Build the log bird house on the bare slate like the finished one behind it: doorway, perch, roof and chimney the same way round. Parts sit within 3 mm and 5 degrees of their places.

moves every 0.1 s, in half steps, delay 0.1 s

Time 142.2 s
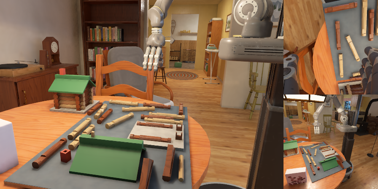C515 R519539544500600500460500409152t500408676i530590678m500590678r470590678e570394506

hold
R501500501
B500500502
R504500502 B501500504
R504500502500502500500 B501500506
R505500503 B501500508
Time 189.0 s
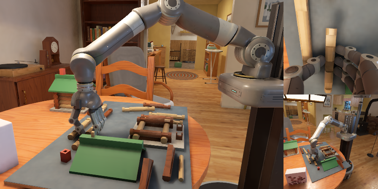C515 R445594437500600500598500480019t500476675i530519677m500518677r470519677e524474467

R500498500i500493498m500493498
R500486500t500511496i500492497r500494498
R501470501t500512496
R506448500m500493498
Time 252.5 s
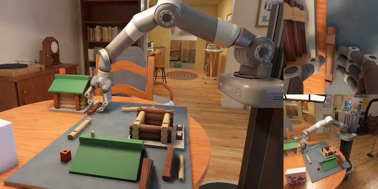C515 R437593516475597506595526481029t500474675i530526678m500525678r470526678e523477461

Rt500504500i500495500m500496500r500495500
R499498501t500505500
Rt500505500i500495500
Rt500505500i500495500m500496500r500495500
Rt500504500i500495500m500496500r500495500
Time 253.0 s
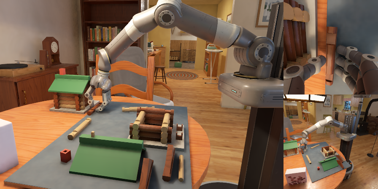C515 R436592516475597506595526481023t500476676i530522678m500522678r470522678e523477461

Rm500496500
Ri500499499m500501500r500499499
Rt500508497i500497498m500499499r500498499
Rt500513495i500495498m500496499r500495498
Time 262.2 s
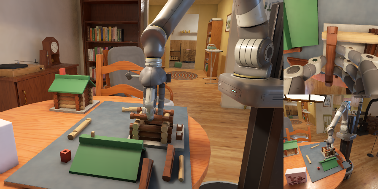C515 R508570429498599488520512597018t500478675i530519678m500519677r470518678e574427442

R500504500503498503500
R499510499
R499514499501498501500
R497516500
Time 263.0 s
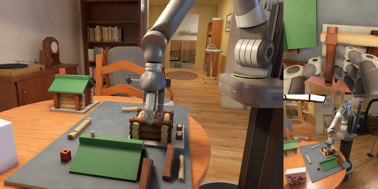C515 R507574428497599489518511598018t500478675i530519678m500519677r470518678e572429440

Rt500498500i500502500m500502500r500502500
Rt500497500i500503500m500503500r500504500
Rt500497500i500503500m500504500r500504500
Ri500503500m500503500
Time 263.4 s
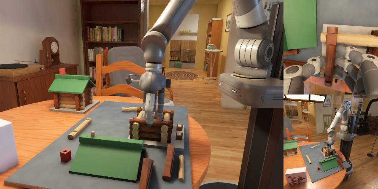C515 R507575428496599489518511598023t500475675i530522678m500521677r470521678e572429440

R500498500i500503500m500503500r500504500
R500488500t500499500
R501472501t500499500
R501450504
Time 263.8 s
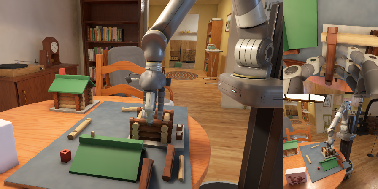C515 R507573429496599489518511598028t500473675i530525678m500525677r470525678e572428441

R499436511
R495446531501500499500
R492468555501498499500t500499500
R488492580501494499500
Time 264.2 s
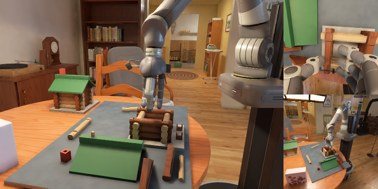C515 R507562432496599490518511598029t500473676i530525678m500525677r470526678e580424445

R485510601504490499500
R483518614506488498500
R483518617506486498500
R481516618504486499500
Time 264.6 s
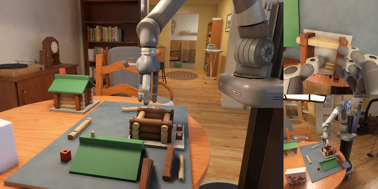C515 R503563456498600492510508599029t500472676i530525678m500525677r470526678e576425450

R483516617506484500500
R483518617507484499500
R484518618507484499500
R483518617506486500500
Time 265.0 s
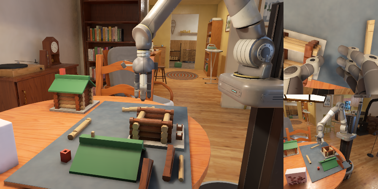C515 R500567483500600496498504600030t500472676i530525678m500525677r470526678e567429457

R484518615506488500500
R485524607506490500500
R486532593504492502500
R492540566
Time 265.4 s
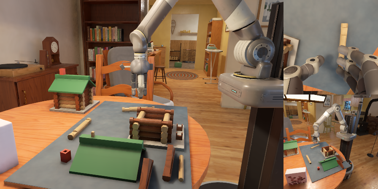C515 R496571505501600499489501599030t500472676i530525678m500525677r470526678e557435467

R495546539
R497546518
R498542510
R500530503
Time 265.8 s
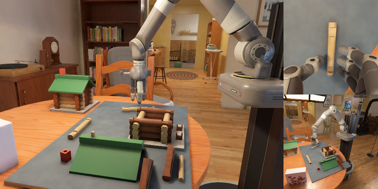C515 R495582516500600499487501599030t500472676i530525678m500525677r470526678e549441473

R500516500
R500506500
R500502500
hold
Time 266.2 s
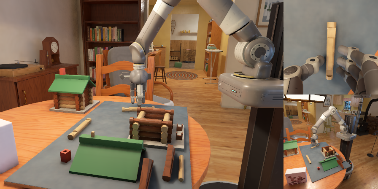C515 R495585516500600500487500599030t500472676i530525678m500525677r470526678e547443474

hold
R499510499501498499500
R499522499
R499532499
R500532500501500501500
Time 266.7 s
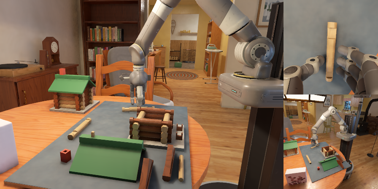C515 R495588516501600500487500599030t500472676i530525678m500525677r470526678e545445474

R500524500
R501514499t500504500i500496500m500497500r500496500
R500506500i500495500r500495500
R500504500t500504500m500496500
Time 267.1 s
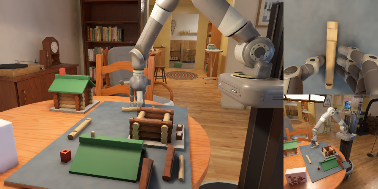C515 R495593516500600501486499599029t500472676i530525678m500525677r470525678e543448475

Rt500504500i500495500m500496500r500495500
Rt500504500i500495500r500495500
Rt500499500i500499500m500496500
Ri500501500r500501500
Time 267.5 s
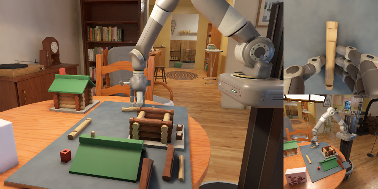C515 R495594516500600501486499599021t500476676i530520678m500520678r470520678e542448475

R500498500t500505498i500497499m500499500r500498499
R500486500t500512496i500494498m500498499r500496498
R500470500t500516494i500492497m500496498r500493497
R502442496t500514496i500493498m500495498
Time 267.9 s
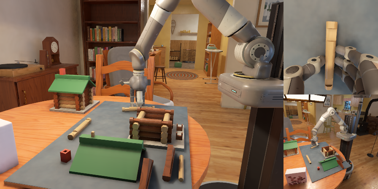C515 R495593516500600501486499599020t500476675i530519678m500520678r470519678e543447475

R501420489r500493498
R501414467500494500500t500512496
R502424442499484499500
R504444414499466499500i500492497m500494498
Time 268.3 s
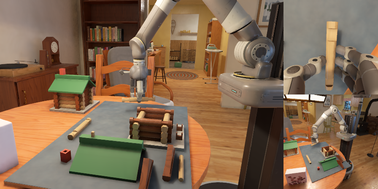C515 R495577513499600501485499599019t500478675i530519678m500520678r470520678e552438470

R504462393501448499500
R504474384501434499500
R503480385499426499500
R504482390499424499500
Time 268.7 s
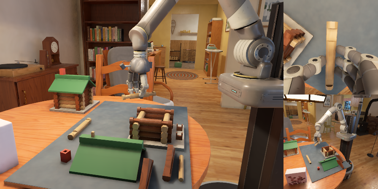C515 R496567490499600501449498586019t500478675i530519678m500520678r470520678e563430462

R504482390499426499500
R504482387499430499500
R504484390499438499500
R504488405499454499500
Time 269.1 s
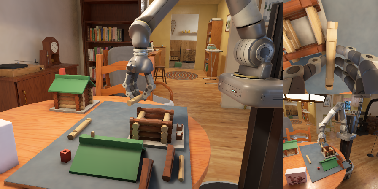C515 R497563465499600501410499545019t500478675i530519678m500520678r470520678e569427458

R503498425499470499500
R502516451499484499500
R500530473
R499528490
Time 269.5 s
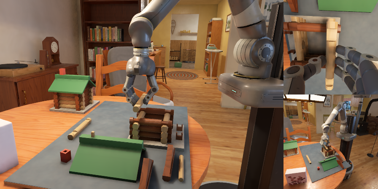C515 R497562449500600501402500520019t500478675i530519678m500520678r470520678e570427454

R500518497
hold
hold
hold
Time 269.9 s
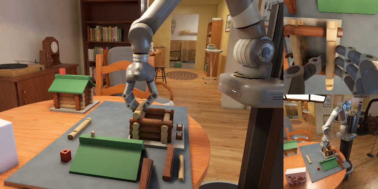C515 R497568446500600500402500520019t500478675i530519678m500520678r470520678e567429453

hold
R500506497500500506500
R502512496499500508500
R502516496
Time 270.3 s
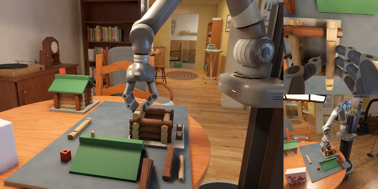C515 R497568446498600500402498520019t500478675i530519678m500520678r470520678e567429453

R500518500500500503500
R499516501
R500510500t500509497i500494498m500496498r500494498
R501506499t500503499i500498499m500498499r500498499
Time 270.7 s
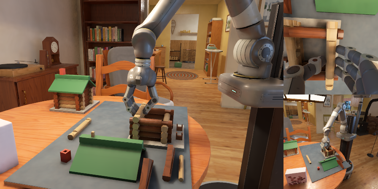C515 R497572446496600500402496520019t500478675i530519678m500520678r470520678e566429452

Rt500499500i500501500m500501500r500501500
R500502500t500498500i500502500m500502500r500502500
Rt500497500i500503500m500503500r500503500
Rt500496500i500503500m500504500r500504500
